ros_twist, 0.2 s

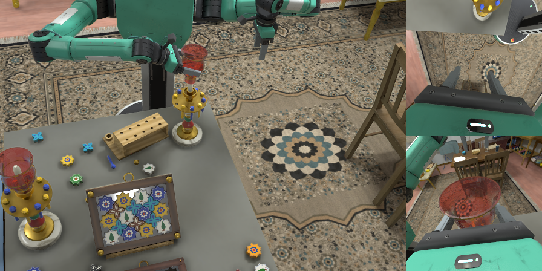R 479 165 1196, -21 88 -43, 97 24 0, 88. L 458 400 1260, 1 0 -100, -99 -14 -1, 65. Base. Camera 1793 105 2298, -66 6 -75, 1 100 7

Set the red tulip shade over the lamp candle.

right_twist: {linear: {x: -0.002, y: 0.029, z: -0.147}, angular: {x: -0.34, y: -0.10, z: 0.00}}
right_gripper: {position: 0.084}
left_twist: {linear: {x: -0.001, y: 0.002, z: 0.000}, angular: {x: 0.00, y: 0.00, z: 0.00}}
left_gripper: {position: 0.065}
cmd_vel: {linear: {x: 0.000, y: 0.000}, angular: {z: 0.00}}
